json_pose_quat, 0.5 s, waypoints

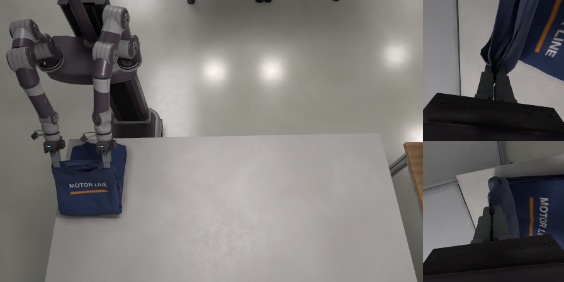R 543 -122 225, 68 -1 -74, -74 0 -68, 8. L 549 112 231, 69 0 -72, -72 1 -69, 9. Base. Camera 1150 595 1732, -43 -1 -90, 0 100 -1
{"right": {"position": [0.543, -0.122, 0.225], "rotation": [0.253, -0.657, 0.660, -0.261], "gripper": 0.008}, "left": {"position": [0.549, 0.112, 0.231], "rotation": [0.267, -0.652, 0.660, -0.261], "gripper": 0.009}, "base": [0.000, 0.000, 0.000]}

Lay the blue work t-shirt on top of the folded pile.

{"right": {"position": [0.449, -0.124, 0.110], "rotation": [0.232, -0.666, 0.668, -0.236], "gripper": 0.006}, "left": {"position": [0.456, 0.110, 0.116], "rotation": [0.243, -0.661, 0.667, -0.243], "gripper": 0.006}}
